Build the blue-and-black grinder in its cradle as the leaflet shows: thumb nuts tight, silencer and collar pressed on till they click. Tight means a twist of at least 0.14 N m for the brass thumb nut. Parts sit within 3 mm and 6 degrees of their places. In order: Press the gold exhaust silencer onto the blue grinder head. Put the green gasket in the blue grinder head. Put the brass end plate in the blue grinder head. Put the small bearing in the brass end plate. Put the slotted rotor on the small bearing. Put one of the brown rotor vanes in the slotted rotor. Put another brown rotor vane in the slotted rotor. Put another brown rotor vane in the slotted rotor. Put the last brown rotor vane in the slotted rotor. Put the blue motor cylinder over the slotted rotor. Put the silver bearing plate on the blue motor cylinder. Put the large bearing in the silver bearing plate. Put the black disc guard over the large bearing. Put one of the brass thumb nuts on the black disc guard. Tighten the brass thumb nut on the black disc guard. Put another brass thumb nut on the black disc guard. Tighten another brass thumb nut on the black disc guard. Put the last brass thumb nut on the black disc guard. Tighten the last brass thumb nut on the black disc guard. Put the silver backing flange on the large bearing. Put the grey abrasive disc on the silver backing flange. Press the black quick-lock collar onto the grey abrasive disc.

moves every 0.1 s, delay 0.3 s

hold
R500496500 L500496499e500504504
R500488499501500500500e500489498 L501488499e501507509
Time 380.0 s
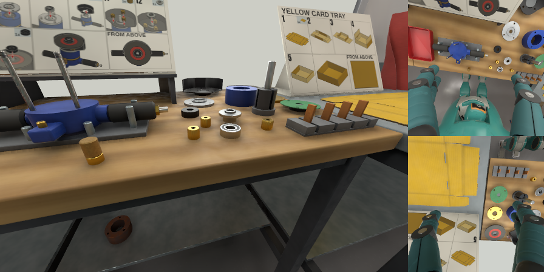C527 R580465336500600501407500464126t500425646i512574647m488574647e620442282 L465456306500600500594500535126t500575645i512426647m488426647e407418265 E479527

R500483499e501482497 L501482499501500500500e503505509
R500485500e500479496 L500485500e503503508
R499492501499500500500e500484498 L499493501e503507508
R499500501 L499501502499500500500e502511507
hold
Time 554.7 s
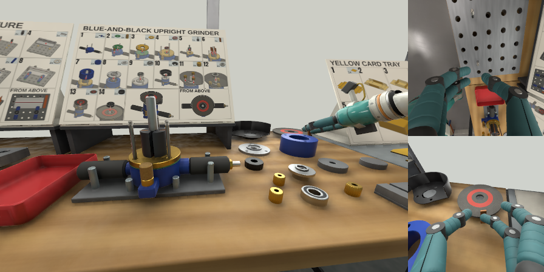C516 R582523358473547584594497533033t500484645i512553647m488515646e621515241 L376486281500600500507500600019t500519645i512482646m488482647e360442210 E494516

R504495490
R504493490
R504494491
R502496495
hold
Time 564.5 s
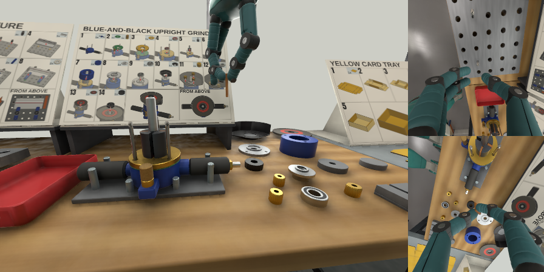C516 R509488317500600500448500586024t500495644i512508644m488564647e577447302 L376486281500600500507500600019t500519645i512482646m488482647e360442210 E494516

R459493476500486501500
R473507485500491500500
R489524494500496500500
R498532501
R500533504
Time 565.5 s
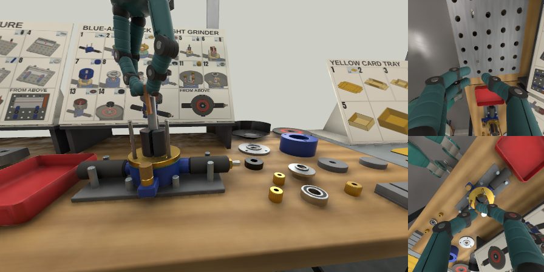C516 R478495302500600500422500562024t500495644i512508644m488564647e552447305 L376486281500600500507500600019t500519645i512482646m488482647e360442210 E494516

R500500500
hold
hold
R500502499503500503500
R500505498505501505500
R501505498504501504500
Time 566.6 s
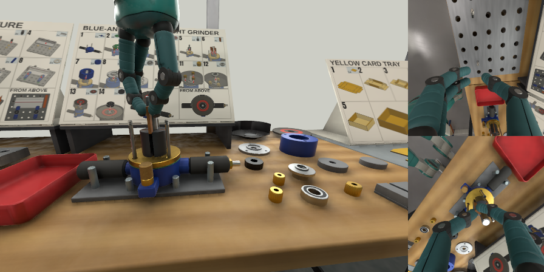C516 R478501302495600506422492563024t500495644i512508644m488564647e555451306 L376486281500600500507500600019t500519645i512482646m488482647e360442210 E494516

hold
R500507500e500501500
R500513501e499503500
R500510501
hold
hold
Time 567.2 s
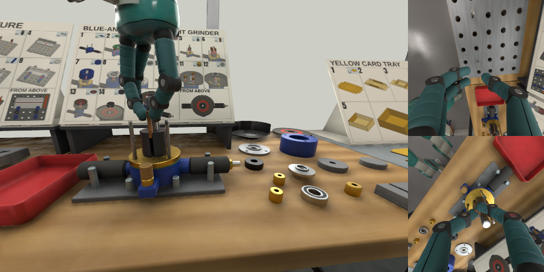C516 R478503302495600506422492563024t500495644i512508644m488564647e555451306 L376486281500600500507500600019t500519645i512482646m488482647e360442210 E494516

hold
Rt500496501i500502500
hold
hold
Rt500496501i500502500
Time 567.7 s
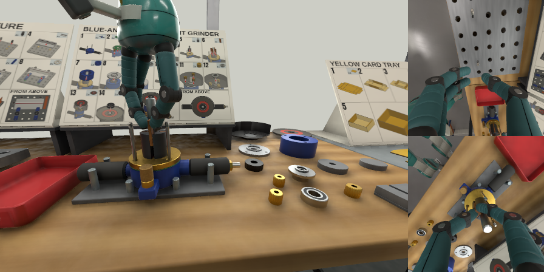C516 R478506302495600505422493563024t500495644i512508644m488564647e555453306 L376487281500600500507500600019t500519645i512482646m488482647e360442210 E494516

Rt500496501
Ri500502500
Rt500496501i500502500
Ri500502500
Ri500502500
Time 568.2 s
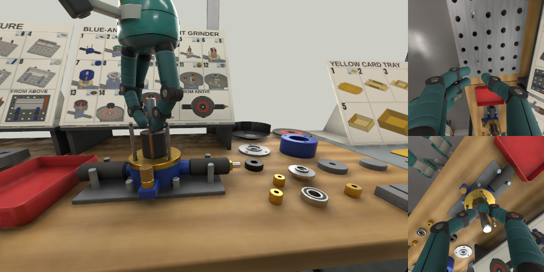C516 R478506302495600506422492563030t500490645i512511644m488564647e555453306 L376487281500600500507500600019t500519645i512482646m488482647e360442210 E494516

Rt500496501i500502500
Ri500502500
hold
R501499500
R501488500
R501477500t500498501
R500471500t500500501
R500473500t500501500i500499501
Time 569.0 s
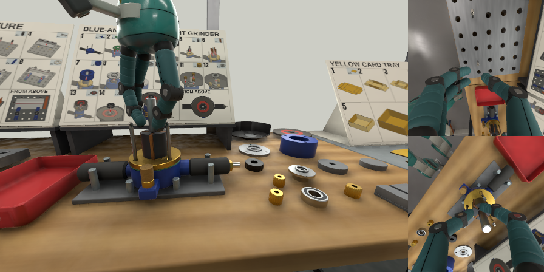C516 R478506302495600505422493563034t500488645i512514644m488564647e555452306 L376487281500600500507500600019t500519645i512482646m488482647e361442210 E494516

R500483500i500498501
R500494500
Rt500501500i500499501
Ri500501501
R501499501t500487500i500517501m500466500
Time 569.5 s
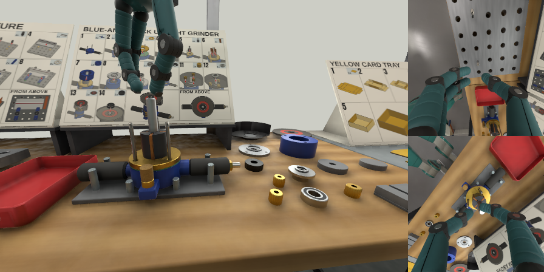C516 R478493302495600505422493563035t500487646i512514645m488564647e555446305 L376487281500600500507500600019t500519645i512482646m488482647e360442210 E494516

R507490504500502500500t500473500i500525501m500475500
R516483508500504499500t500468500i500529501m500488499
R530491514499507499500t500467499i500531500m500513499
R541504519499510499500t500476499i500524499m500517499
R547510522499512499500i500515499e544506495
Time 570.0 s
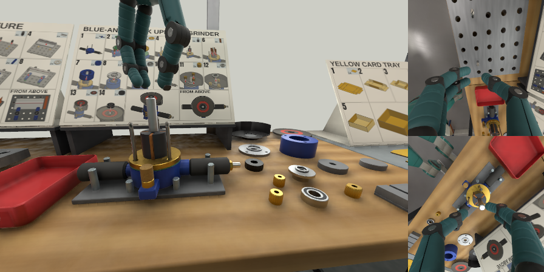C516 R481490303495600506424492564046t500471646i512529647m488540647e556445305 L376487281500600500507500600019t500519645i512482646m488482647e361442210 E494516

R547510522499512499500e543505492
R546510521499512499500m500502500e542507490
R546510521499512500500e541506487
R546511522499511499500
R546511522499511499500
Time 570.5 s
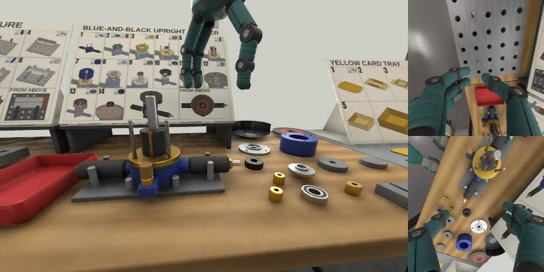C516 R504492314497600504438495578097t500442645i512556646m488556646e576446302 L376486281500600500507500600019t500519645i512482646m488482647e360442210 E494516

R546511522499512499500
R546510522499512499500
R546510521499511499500
R546510521500511500500
R545511522500512500500e521501484
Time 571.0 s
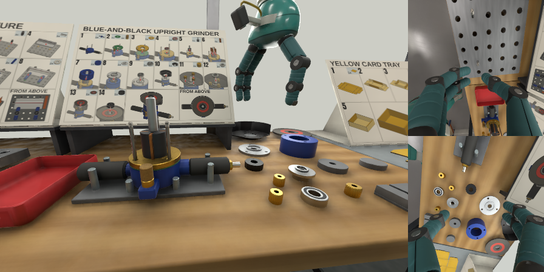C516 R530498325499600503457497590098t500442645i512556646m488557647e596450294 L376487281500600500507500600019t500519645i512482646m488482647e360442210 E494516

R543514521499511499500
R535520517499509499500
R527526512500507500500
R516527507500504500500
R507524503
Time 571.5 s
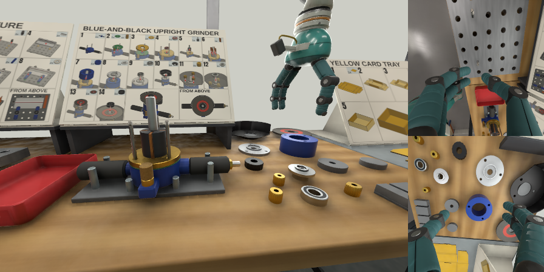C516 R554505336500600501476499597098t500442645i512556646m488557647e608452285 L376486281500600500507500600019t500519645i512482646m488482647e360442210 E494516

R501516501
R500507500
R500502500
hold
hold
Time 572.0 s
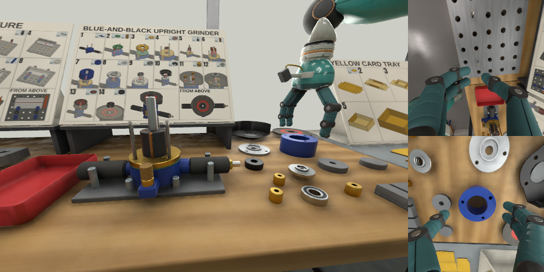C516 R561516339500600501481499598098t500442645i512556646m488557647e611457284 L376486281500600500507500600019t500519645i512482646m488482647e360442210 E494516

hold
R498510501500501500500
R497519501500502500500
R497520501
R499514500
R500508500
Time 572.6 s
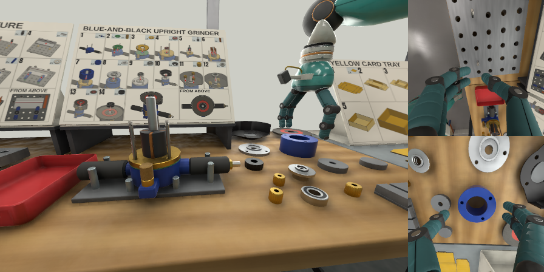C516 R561517339500600501481499598098t500442645i512556646m488557647e611458284 L376486281500600500507500600019t500519645i512482646m488482647e360442210 E494516

hold
hold
hold
Rt500510500i500491500m500492500
Rt500514500i500487500m500488500
Ri500487500m500488500
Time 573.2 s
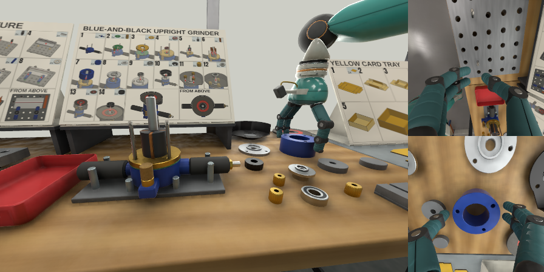C516 R560525339500600501483499599098t500442645i512556646m488557647e610461285 L376486281500600500507500600019t500519645i512482646m488482647e360442210 E494516

Ri500489500m500488500
Rt500492500i500499500m500499500
Rt500503501i500492500m500493500
Rt500517499i500485499m500486499
Rt500528497i500478497m500478497
hold
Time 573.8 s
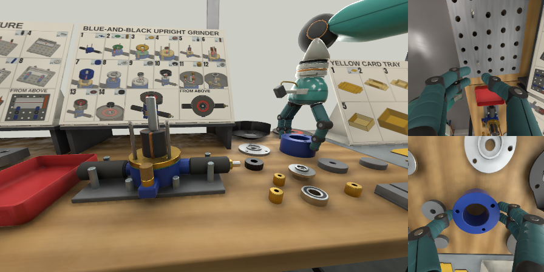C516 R560525339500600501483499599077t500452646i512546646m488546647e610461285 L376486281500600500507500600019t500519645i512482646m488482647e360442210 E494516

Rt500529495i500474496m500475496
hold
Rt500529495
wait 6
R500494500
R500487500
R500481500e500490499
R500479500e499488499
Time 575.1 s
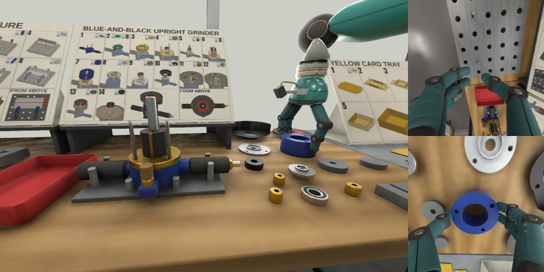C516 R560525339500600501483499599074t500452646i512543646m488544646e610461285 L376486281500600500507500600019t500519645i512482646m488482647e360442210 E494516

R500486500
hold
hold
R500498500
hold
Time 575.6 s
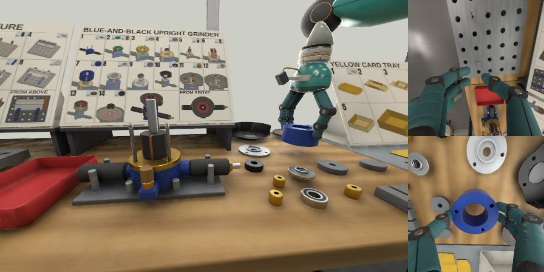C516 R560518339500600501483499599074t500452646i512543646m488543646e610457284 L376487281500600500507500600019t500519645i512482646m488482647e360442210 E494516

hold
R493490497500493500500
R486481494500484500500
R479480491500475500500
R474484489500469500500
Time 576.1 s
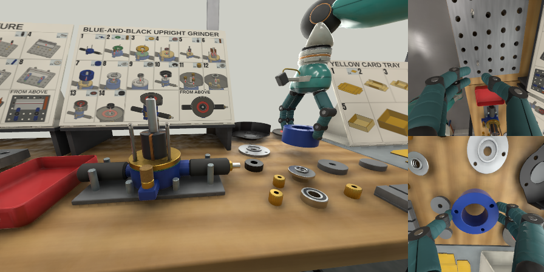C516 R560518339500600501483499599074t500452646i512543646m488543646e610457284 L376487281500600500507500600019t500519645i512482646m488482647e360442210 E494516

R471485488500467500500
R471485488500467500500
R472486488500466500500
R472485488500466500500e487494509
R472485488500467500500e484492510
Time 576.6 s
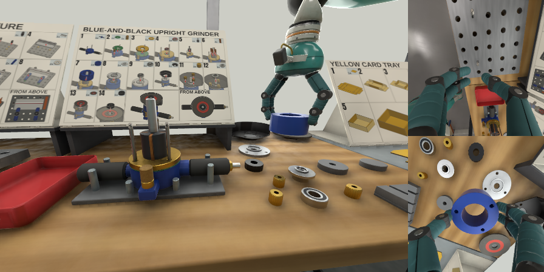C516 R546508334500600501435499576074t500452646i512543646m488543646e606456287 L376487281500600500507500600019t500519645i512482646m488482647e360442210 E494516

R472485487499467500500
R471485488500467501500
R471486488500467501500
R472485488500466500500
R472485488500466500500
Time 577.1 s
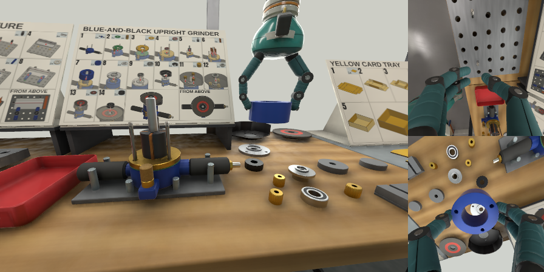C516 R531501327499600500402499522074t500452646i512542646m488543646e598453293 L376486281500600500507500600019t500519645i512482646m488482647e360442210 E494516

R472486488500467500500e476494510
R472485488500467500500e476494509
R472485487500466500500e476494508
R471485488500466501500e475493507
R472487488499467500500e475489505
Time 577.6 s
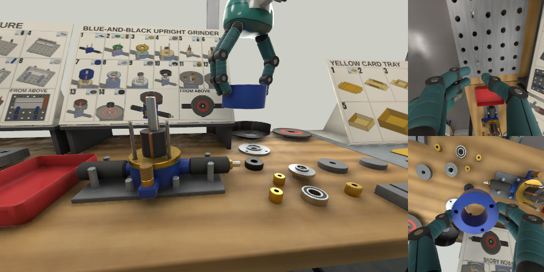C516 R515493321499600500409499459074t500452646i512542646m488543646e586451299 L376486281500600500507500600019t500519645i512482646m488482647e360442210 E494516

R472485488500467500500e474484503
R472485488500467500500e473488503
R472486488500467500500e473488502
R471485488500466501500e473484500
R471485488500466501500e472486498
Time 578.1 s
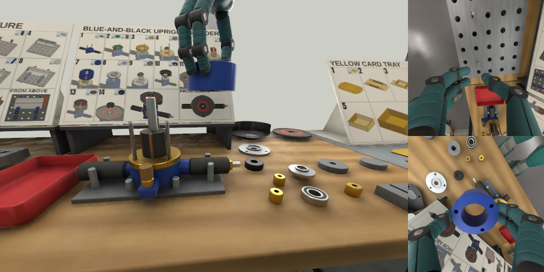C516 R499486315500600499452499412074t500452646i512542646m488543646e572446303 L376486281500600500507500600019t500519645i512482646m488482647e360442210 E494516

R472488488500467500500e473486497
R473491488500467500500e475487496
R476500489500471501500e477494498
R482514491500478501500
R490524496500488501500
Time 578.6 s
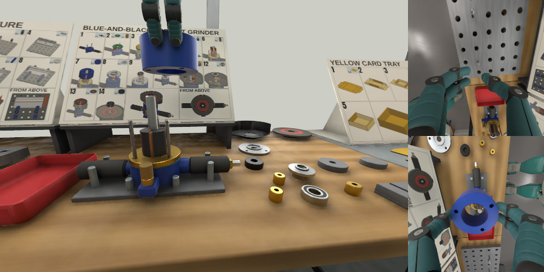C516 R483479308500600499514499401074t500452646i512542646m488543646e557439303 L376486281500600500507500600019t500519645i512482646m488482647e360442210 E494516

R497529499500496500500
R500527499
R501522499
R500513500
R500505500
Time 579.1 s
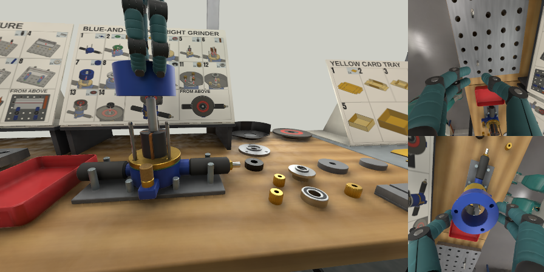C516 R477490305501600499540499409074t500452646i512542646m488543646e550443304 L376487281500600500507500600019t500519645i512482646m488482647e360442210 E494516

hold
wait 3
R500499500
hold
hold
R501502500501500500500
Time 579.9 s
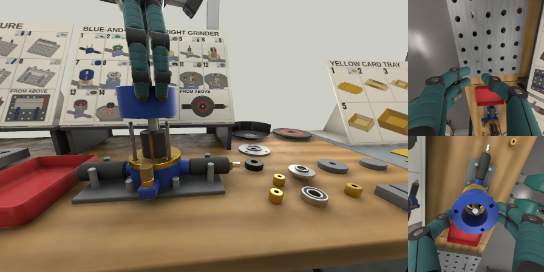C516 R477495305500600499540499408074t500452646i512542646m488543646e550447305 L376487281500600500507500600019t500519645i512482646m488482647e360442210 E494516

R503505500502501501500
R502506500
R501504500
hold
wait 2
R500505499e501499500
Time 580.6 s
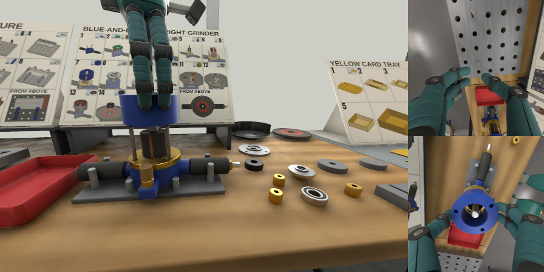C516 R477498305500600501539501408074t500452646i512542646m488543646e551448305 L376486281500600500507500600019t500519645i512482646m488482647e360442210 E494516

R500510498
R500508499
R500504499
R500503499
R500503500
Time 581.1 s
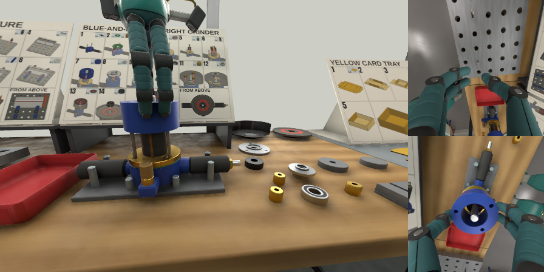C516 R477500305500600501539501408074t500451645i512542646m488543646e552448306 L376486281500600500507500600019t500519645i512482646m488482647e360442210 E494516

hold
hold
hold
hold
R500507500
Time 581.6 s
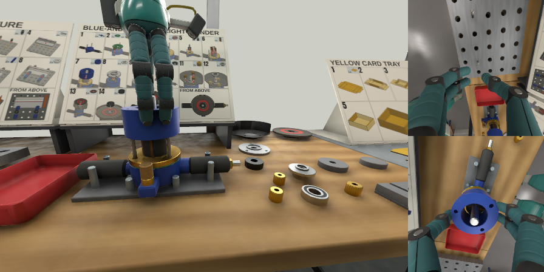C516 R477502305500600501539501408074t500451645i512542646m488543646e552449306 L376486281500600500507500600019t500519645i512482646m488482647e360442210 E494516

R500515500
R500517500
R500513500
R500510499
R500506500
hold
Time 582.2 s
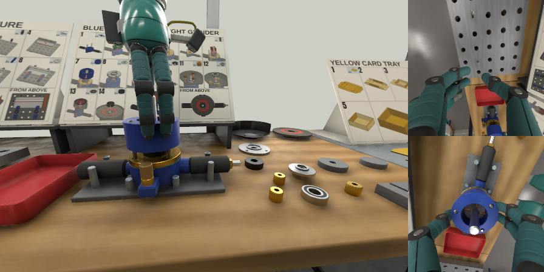C516 R477508306500600501539501408074t500451645i512542646m488543646e552453306 L376486281500600500507500600019t500519645i512482646m488482647e360442210 E494516

hold
R500501500t500523498i500481498m500482498
Rt500508500i500494500m500494500
Rt500499500i500501500m500501500
Rt500498500i500502500m500502500
Rt500497500i500503500m500503500
Rt500496500i500504500m500504500
Rt500494500i500509500m500508500
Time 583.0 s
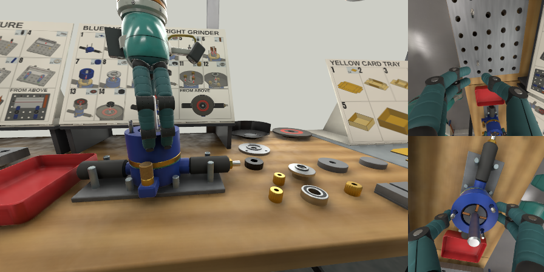C516 R477511306500600500539501408076t500450645i512543647m488544647e552455307 L376486281500600500507500600019t500519645i512482646m488482647e360442210 E494516

Rt500497500
Rt500499500
Rt500502500i500502500
hold
hold
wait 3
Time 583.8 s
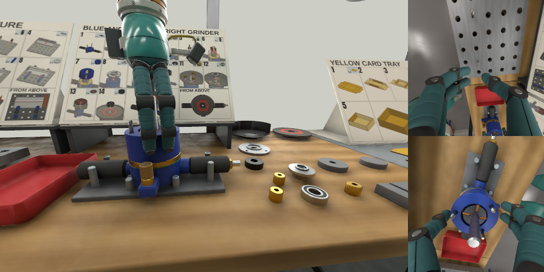C516 R477511306500600501539501408091t500445645i512553647m488553647e552455307 L376486281500600500507500600019t500519645i512482646m488482647e360442210 E494516

hold
R500489500
R500478500
R500470500e501482497
R500466500e499479496
R500468501e498482496
R500475500e498487497
R500486500e498492498
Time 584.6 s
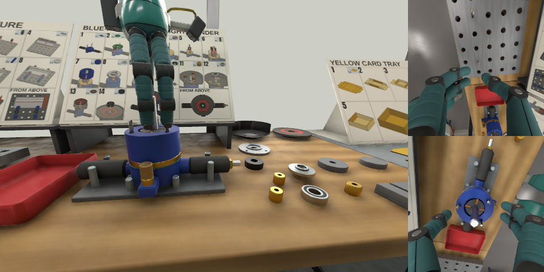C516 R477501305499600501539501408090t500446645i512553647m488553647e552450306 L376486281500600500507500600019t500519645i512482646m488482647e360442210 E494516

hold
hold
R500501500
R500498501t500505500i500496500m500496500
R504486503500503500500t500511500i500488500m500489500
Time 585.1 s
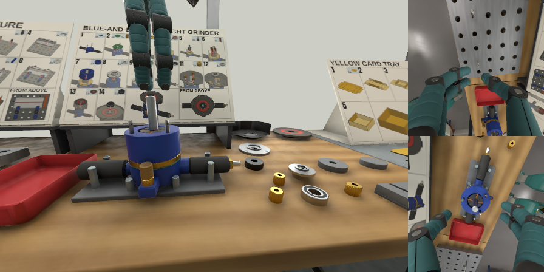C516 R477492305500600501539501408090t500446645i512553647m488553647e551444305 L376486281500600500507500600019t500519645i512482646m488482647e360442210 E494516

R510476507500507500500t500507500i500495500m500494500
R524485516500516500500t500500501m500498500
R536502525500525499500t500504500i500496500m500496500
R542514529500529499500t500505500i500491500m500491500e539504498
R542519528500530500500t500500499i500497500m500497500
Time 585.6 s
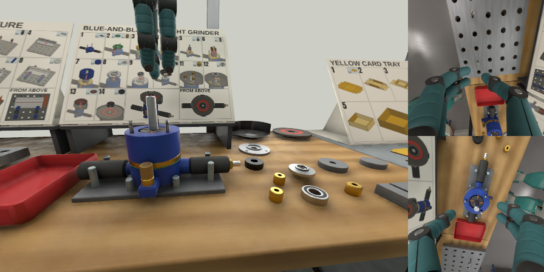C516 R481486308499600501532501405075t500454645i512546647m488546647e553441304 L376486281500600500507500600019t500519645i512482646m488482647e360442210 E494516

R541521527500529500500t500502500i500498500m500498500
R541522528500529500500t500501500i500501500m500501500
R541521529500529500500
R541521528500529500500e529507492
R540522527500528500500
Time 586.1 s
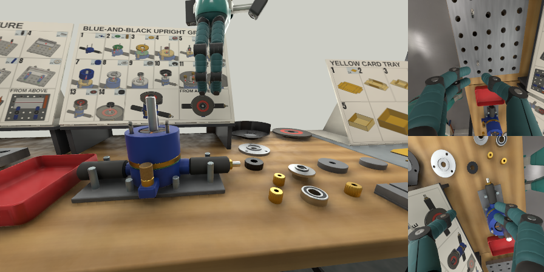C516 R503494323500600500478500403069t500455646i512541647m488541647e573445303 L376486281500600500507500600019t500519645i512482646m488482647e360442210 E494516

R538524526500526499500
R531528521500522499500
R523531516500516500500
R513530509500509500500
R506526503500504500500
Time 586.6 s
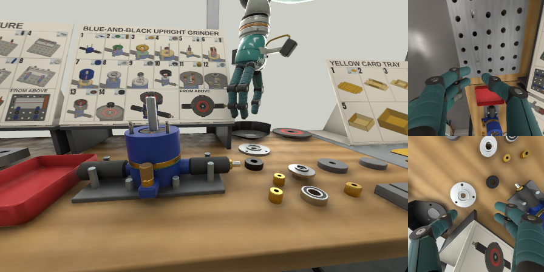C516 R525507337500600500432500427067t500457646i512541647m488541647e588450299 L376486281500600500507500600019t500519645i512482646m488482647e360442210 E494516

R502517501501502500500
R500507500
R500502500
hold
hold
